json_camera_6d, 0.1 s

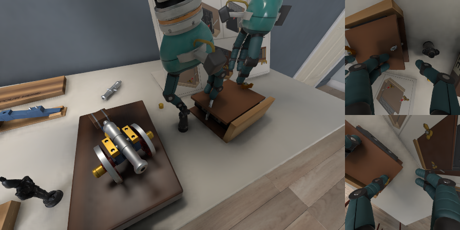R 177 -119 332, -1 71 70, 20 -68 70, 59, tips 0 -40 146, 12 35 146, -12 36 146. L 55 -39 285, 28 59 75, -88 47 -4, 56, tips 0 37 146, 12 -36 146, -12 -36 146. Base. Head 15 45. Camera 225, 0 -71 -71
{"right": {"position": [0.177, -0.119, 0.332], "rotation": [-0.979, -0.147, 0.142, 0.204, -0.684, 0.701], "gripper": 0.059, "thumb": [0.000, -0.040, 0.146], "index": [0.012, 0.035, 0.146], "middle": [-0.012, 0.036, 0.146]}, "left": {"position": [0.055, -0.039, 0.285], "rotation": [0.374, 0.653, -0.658, -0.883, 0.468, -0.036], "gripper": 0.056, "thumb": [0.000, 0.037, 0.146], "index": [0.012, -0.036, 0.146], "middle": [-0.012, -0.036, 0.146]}, "base": [0.000, 0.000, 0.000], "head": [0.263, 0.787]}

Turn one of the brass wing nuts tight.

{"right": {"position": [0.189, -0.126, 0.337], "rotation": [-0.979, -0.147, 0.142, 0.205, -0.687, 0.697], "gripper": 0.055, "thumb": [0.000, -0.036, 0.146], "index": [0.012, 0.036, 0.146], "middle": [-0.012, 0.036, 0.146]}, "left": {"position": [0.054, -0.029, 0.294], "rotation": [0.376, 0.650, -0.660, -0.894, 0.443, -0.074], "gripper": 0.056, "thumb": [0.000, 0.037, 0.146], "index": [0.012, -0.037, 0.148], "middle": [-0.012, -0.037, 0.148]}, "base": [0.000, 0.000, 0.000], "head": [0.265, 0.785]}
